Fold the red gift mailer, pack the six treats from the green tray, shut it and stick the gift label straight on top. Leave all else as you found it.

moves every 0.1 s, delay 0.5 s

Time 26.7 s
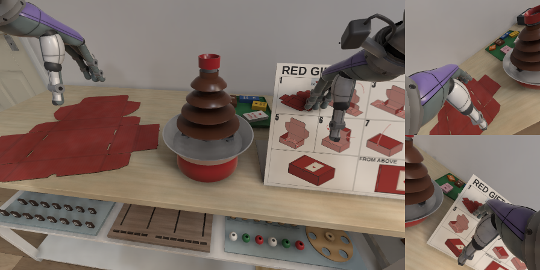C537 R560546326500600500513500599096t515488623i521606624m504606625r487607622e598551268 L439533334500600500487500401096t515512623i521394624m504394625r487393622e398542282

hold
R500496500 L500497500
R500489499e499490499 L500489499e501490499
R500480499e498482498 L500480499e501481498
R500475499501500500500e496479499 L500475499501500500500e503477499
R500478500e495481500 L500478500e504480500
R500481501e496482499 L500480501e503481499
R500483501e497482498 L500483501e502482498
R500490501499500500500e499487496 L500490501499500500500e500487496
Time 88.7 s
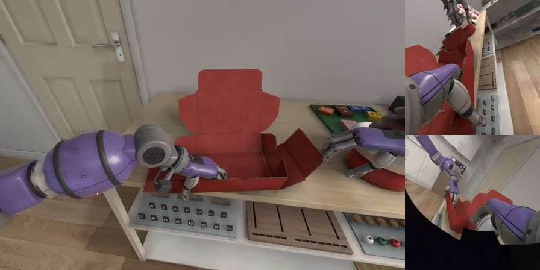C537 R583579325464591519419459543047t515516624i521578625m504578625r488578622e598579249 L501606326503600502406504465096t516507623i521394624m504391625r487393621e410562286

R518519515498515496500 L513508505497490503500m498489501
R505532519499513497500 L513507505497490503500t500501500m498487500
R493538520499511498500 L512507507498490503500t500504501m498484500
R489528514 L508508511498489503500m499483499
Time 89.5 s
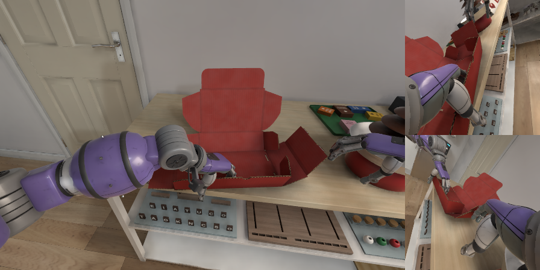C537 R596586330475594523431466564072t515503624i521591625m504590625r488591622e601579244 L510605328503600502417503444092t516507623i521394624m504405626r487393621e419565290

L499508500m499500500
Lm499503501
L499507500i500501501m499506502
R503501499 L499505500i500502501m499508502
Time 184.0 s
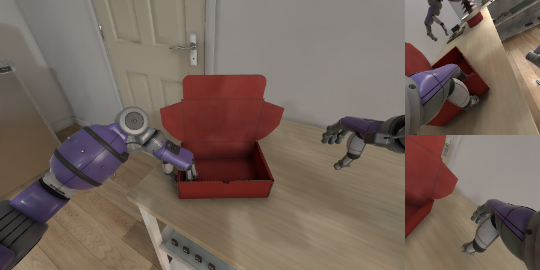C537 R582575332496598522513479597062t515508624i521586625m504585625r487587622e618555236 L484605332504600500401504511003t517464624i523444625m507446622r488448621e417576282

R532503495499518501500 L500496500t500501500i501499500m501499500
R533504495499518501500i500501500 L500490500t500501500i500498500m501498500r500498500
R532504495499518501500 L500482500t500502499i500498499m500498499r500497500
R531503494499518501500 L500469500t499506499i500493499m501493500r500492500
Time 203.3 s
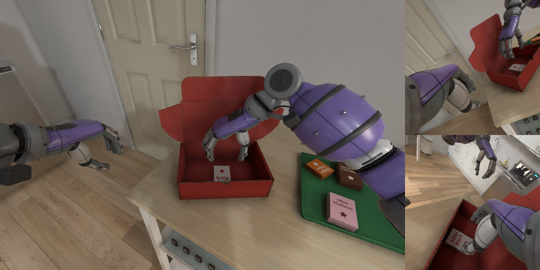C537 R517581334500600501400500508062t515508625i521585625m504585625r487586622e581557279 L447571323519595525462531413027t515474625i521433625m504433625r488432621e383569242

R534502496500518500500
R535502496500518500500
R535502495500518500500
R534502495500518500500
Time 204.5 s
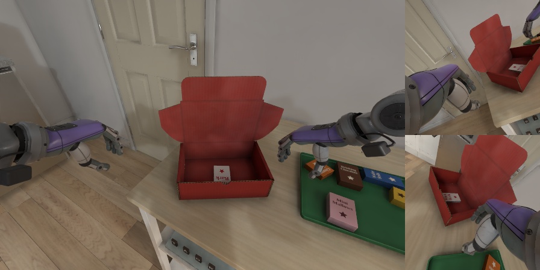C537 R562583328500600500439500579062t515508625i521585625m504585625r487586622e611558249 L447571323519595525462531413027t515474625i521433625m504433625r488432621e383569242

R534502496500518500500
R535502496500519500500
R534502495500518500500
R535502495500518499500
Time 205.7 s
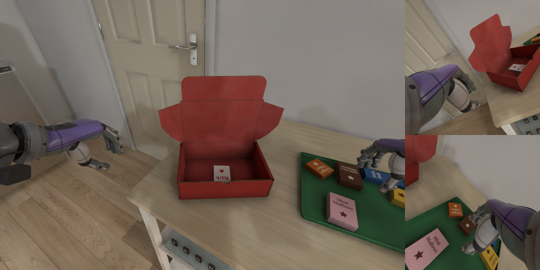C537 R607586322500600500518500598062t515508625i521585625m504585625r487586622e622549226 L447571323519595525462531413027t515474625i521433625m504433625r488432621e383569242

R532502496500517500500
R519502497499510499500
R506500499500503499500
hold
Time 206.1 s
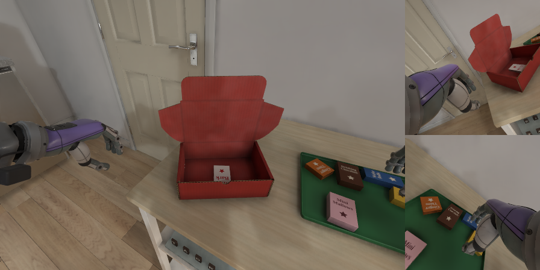C537 R620586320499600500541500591062t515508625i521585625m504585625r487586622e623547224 L447571323519595525462531413027t515474625i521433625m504433625r488432621e383569242

hold
R500508500502498503500
R501515500504496506500
R502517500505495507500
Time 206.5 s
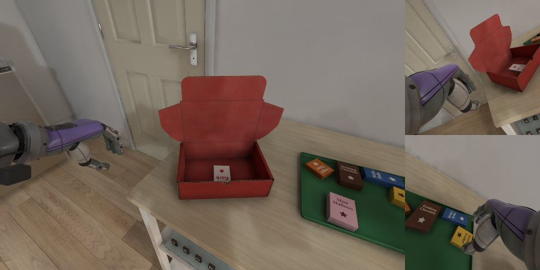C537 R635587318500600500564500577062t515508625i521585625m504585625r487586622e622547224 L447571323519595525462531413027t515474625i521433625m504433625r488432621e383568242

R502517500506495507500
R501515499504497505500
R501513499
R500511500501500501500e500499498
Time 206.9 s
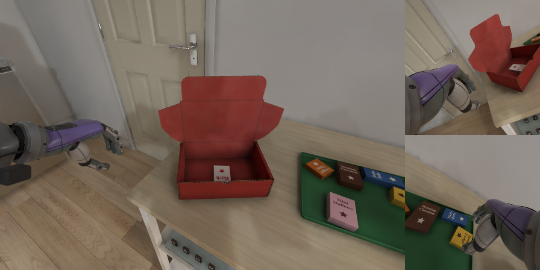C537 R635589318498600501563500578062t515508625i521585625m504585625r487586622e623547223 L447571323519595525462531413027t515474625i521433625m504433625r488432621e383568242

R499510500e500499499
R499507498e501496498
R497505495e501497496
R495502494498500497500
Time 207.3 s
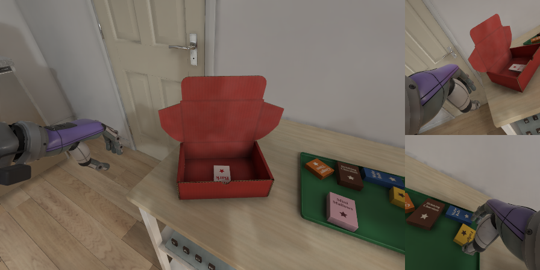C537 R635596319488599508558500581062t515508625i521585625m504585625r487586622e623547219 L447571323519595525462531413027t515474625i521433625m504433625r488432621e383569242

R493504493495500494500
R494508496494500492500
R497510499494500492500
R499506500496500495500
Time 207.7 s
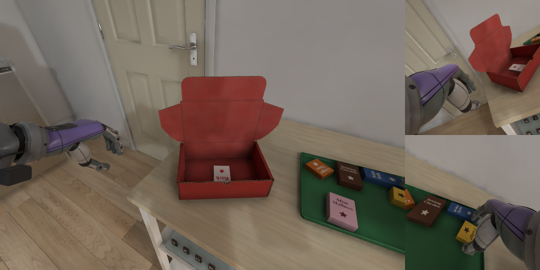C537 R635600318488599509558500581062t515508625i521585625m504585625r487586622e623546219 L447571323519595525462531413027t515474625i521433625m504433625r488432621e383569242

hold
hold
hold
hold
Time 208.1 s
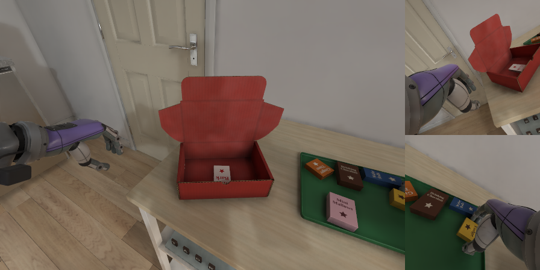C537 R633601316494600505558500581062t515508625i521585625m504585625r487586622e623547219 L447571323519595525462531413027t515474625i521433625m504433625r488432621e383569242

hold
R500501500
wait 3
Rt500505500i500495500m500495500r500495500
hold
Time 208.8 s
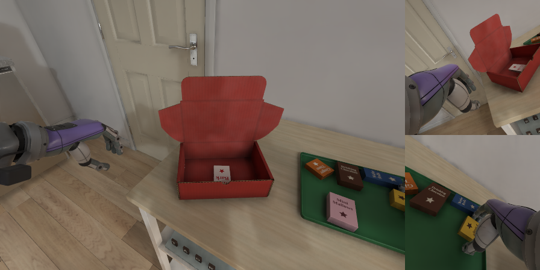C537 R633604315500600500558500581062t515508625i521585625m504585625r487586622e623548220 L447571323519595525462531413027t515474625i521433625m504433625r488432621e383569242

Ri500495500m500495500r500495500
Rt500504500i500495500m500495500r500495500
Rt500504500i500495500m500495500r500495500
Rt500504500i500495500m500495500r500495500
Rt500499500i500498500m500498500r500495500
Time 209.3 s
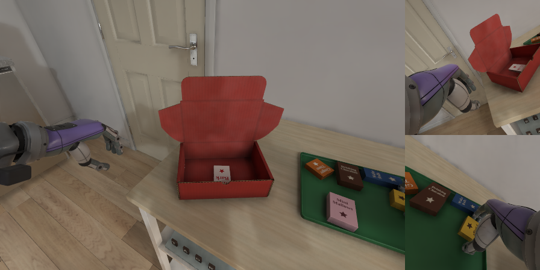C537 R633604315500600500558500581058t515510625i521583625m504583625r487583622e623549220 L447571323519595525462531413027t515474625i521433625m504433625r488432621e383569242

Rt501505499i500498499r500495500
Rt501512498i500495499m501498499r500499500
Rt501517498i500493499m501497499r501498500
R500497500t500515498
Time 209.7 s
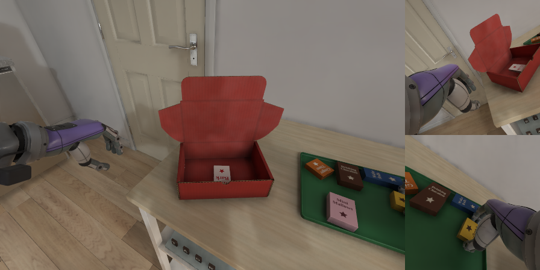C537 R633604315500600500558500581048t515514625i521577625m504577625r487577622e623549220 L447571323519595525462531413027t515474625i521433625m504433625r488432621e383569242

R500492500t499515498i500491499m500495499
R500479500r500497499
R500463500
R489463502500498499500
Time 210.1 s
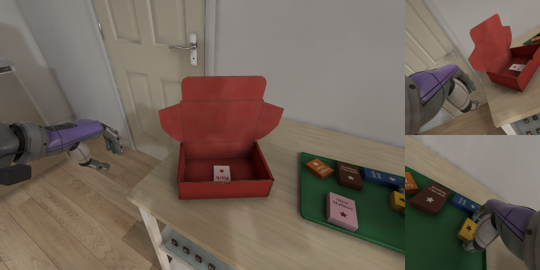C537 R633604315500600500558500581047t516515624i521576625m504576625r487575622e623549220 L447571323519595525462531413027t515474625i521433625m504433625r488432621e383569242

R470479505500495500500
R457492508500494500500
R452497509500494500500
R452497508500493500500
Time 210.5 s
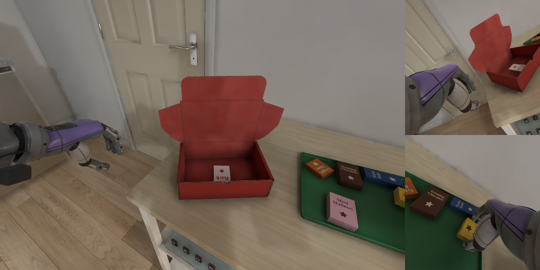C537 R633598315500600500558500581045t516516624i521576625m504576625r487575622e623547220 L447571323519595525462531413027t515474625i521433625m504433625r488432621e383569242

R452497508499493500500e494511519
R451497508499493500500
R452497509500494501500
R451498509500493501500
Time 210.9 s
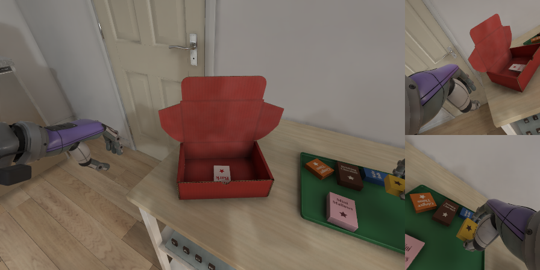C537 R619589318500600500553500585045t515516624i521576625m504576625r487575622e623547222 L447571323519595525462531413027t515474625i521433625m504433625r488432621e383569242

R450497508500493500500
R451497508500493500500
R451497509500493500500
R451497509500493500500e481509531
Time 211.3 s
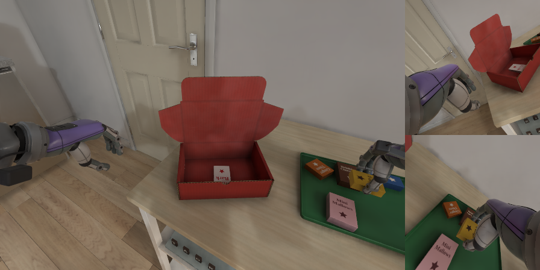C537 R598588321500600500544500590045t515516624i521576625m504576625r487575622e620553230 L447571323518595525462531413027t515474625i521433625m504433625r488432621e383569242

R453497508500494500500e480506531
R451497508500493501500e476507531
R452497509500493501500e474506530
R453497509500493500500
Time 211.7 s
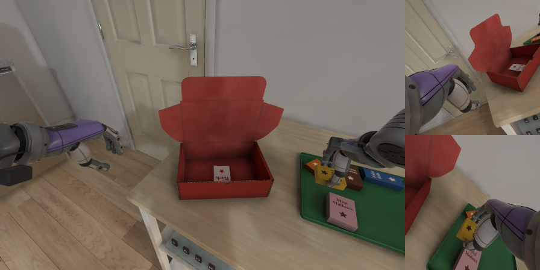C537 R577587325500600500534500594045t515516624i521576625m504576625r487575622e614560242 L447571323518595525462531413027t515474625i521433625m504433625r488432621e383569242

R452497508500493500500
R451497508500494500500
R451497508500494500500
R452497508500493500500
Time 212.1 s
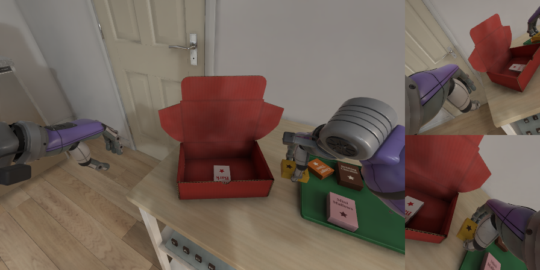C537 R556585329500600500524500597045t515516624i521576625m504576625r487575622e604563256 L447571323518595525462531413027t515474625i521433625m504433625r488432621e383568242

R452497508500493500500e469496521
R452496508501493500500e467494520
R452497508501493501500e465495518
R451497508500493501500e464493517
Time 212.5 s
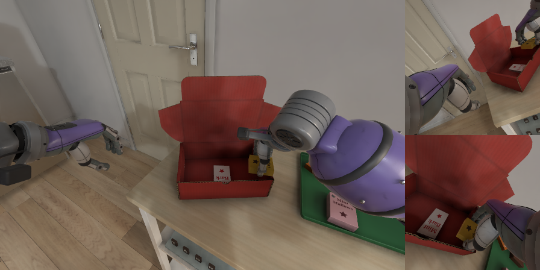C537 R534584332500600500515500599045t515516624i521576625m504576625r487575622e591565268 L447571323518595525462531413027t515474625i521433625m504433625r488432621e383568242

R451497508500493500500e467484517
R463497506501495500500e476484513
R483498503
hold
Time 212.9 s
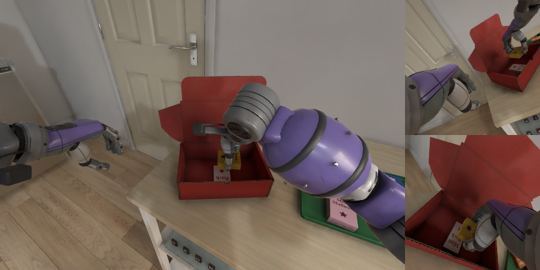C537 R516583335501600500506500600045t515516624i521576625m504576625r487575622e577564278 L447571323518595525462531413027t515474625i521433625m504433625r488432621e383568242

R501500500500500501500
hold
R500512502
R500532505
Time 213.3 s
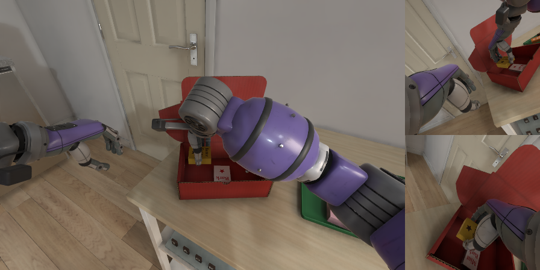C537 R497582339501600500497500600045t515516624i521576625m504576625r487575622e563558285 L447571323518595525462531413027t515474625i521433625m504433625r488432621e383568242

R500544505
R500542502t498515498
R500532500e502512493
R501523500
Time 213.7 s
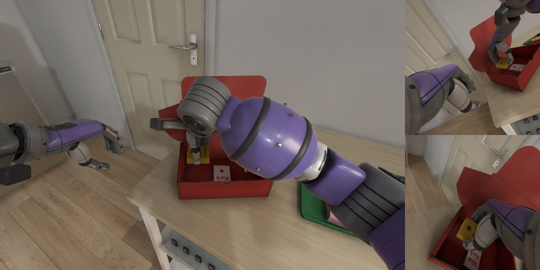C537 R496582339500600500496500600045t515516624i521576625m504576625r487575622e562558285 L447571323519595525462531413027t515474625i521433625m504433625r488432621e383568242

R501513500
hold
R500501500
hold
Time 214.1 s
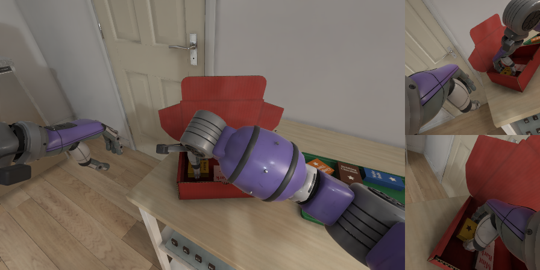C537 R495599340500600500496500600045t515515624i521576625m504576625r487575622e563566282 L447571323519595525462531413027t515474625i521433625m504433625r488432621e383569242

Rt501516498i500493499
Rt500508499i500496499m500498499r500499500
R500501500t499500500i500499500m500499500r500499500
Rt500499500i500501500m500501500r500501500
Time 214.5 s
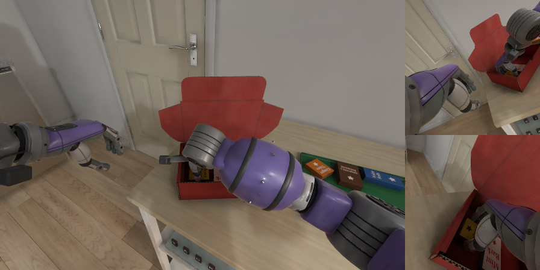C537 R496604340500600500496500600045t514515624i521575625m504576625r487575622e563569280 L447571323519595525462531413027t515474625i521433625m504433625r488432621e383569241

R500499500t500499500i500502500m500502500r500502500
R500496500t500498500i500503500m500503500r500503500
R499491500t500497500i500503500m500503500r500503500
R499480499t500493500i500508500m500508500r500510500
R500465498t501491500i500511500m500511500r500512500
R500455497t501493500
R500454496e498476511
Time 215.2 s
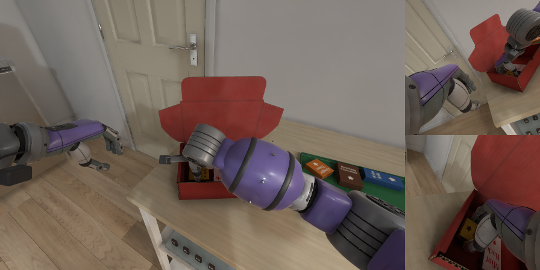C537 R496604340500600500496500600049t514513624i521577625m504577625r487577622e563569280 L447571323519595525462531413027t515474625i521433625m504433625r488432621e383569242

R512463498500499500500t500499500
R532482500499496500500
R546496501499494500500
R551499502500494500500
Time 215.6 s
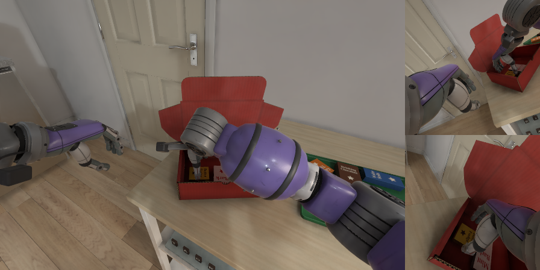C537 R496595340500600500496500600063t514507625i521585625m504585625r487586622e563565282 L447571323519595525462531413027t515474625i521433625m504433625r488432621e383569241

R551499502500494500500e542498481
R550499502500494500500e540496479
R550499502500494500500
R551499502500494500500
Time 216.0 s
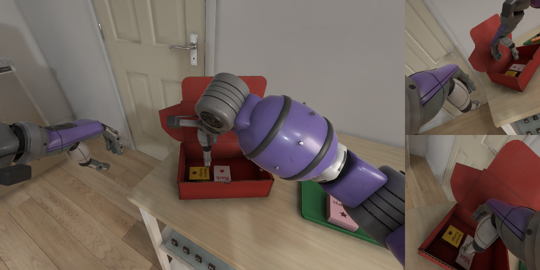C537 R505580339500600500492500600072t515503625i521590625m504590625r487590622e568558284 L447571323519595525462531413027t515474625i521433625m504433625r488432621e383569242

R551499502500494500500
R551499502499494500500
R551498502499494500500
R551498502500494500500
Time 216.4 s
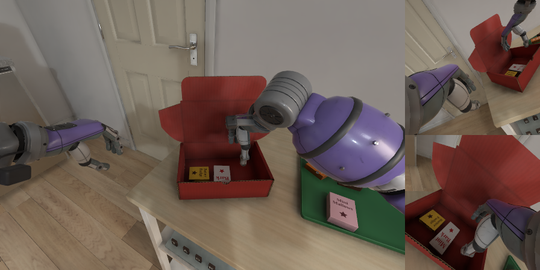C537 R527580340500600500483500599072t515503625i521590625m504590625r487590622e586558275 L447571323519595525462531413027t515474625i521433625m504433625r488432621e383569242

R549499502500494500500
R550499502500494500500e517491482
R549504503500494500500e514492484
R548512506500494500500
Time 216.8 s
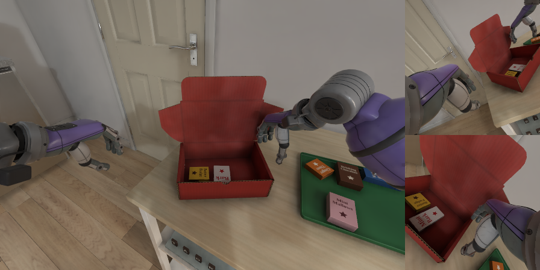C537 R546580341500600500475500597072t515503625i521590625m504590625r487590622e600557265 L447571323519595525462531413027t515474625i521433625m504433625r488432621e383569242

R545519507500494500500
R545521508500494499500
R534516506500495499500
R515507502
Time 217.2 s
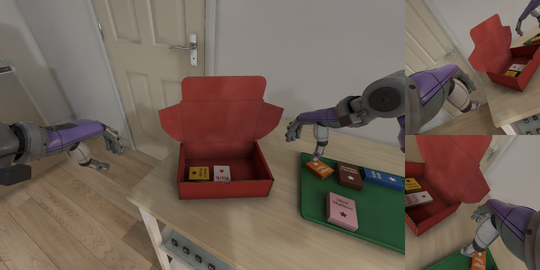C537 R571579342500600500465500594072t515503625i521590625m504590625r487590622e608554256 L447571323519595525462531413027t515474625i521433625m504433625r488432621e383569242

hold
R500500500
hold
R500507501500499500500
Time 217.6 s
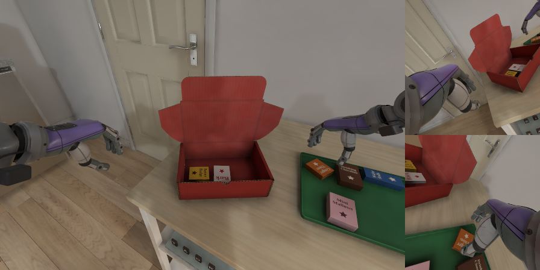C537 R589586344500600499457500590072t515503625i521590625m504590625r487590622e610554253 L447571323519595525462531413027t515474625i521433625m504433625r488432621e383569242

R499520501500498500500
R499528501500498500500
R500528501
R500524500
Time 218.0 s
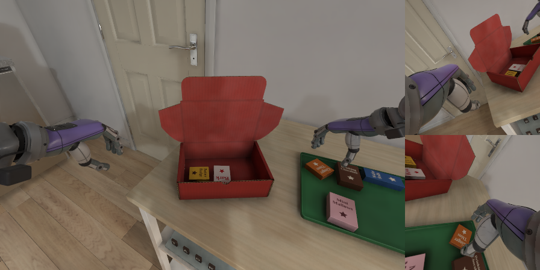C537 R592588345500600500456500590072t515503625i521590625m504590625r487590622e610554253 L447571323519595525462531413027t515474625i521433625m504433625r488432621e383569242

R499520500
R500514500
R500506500
hold
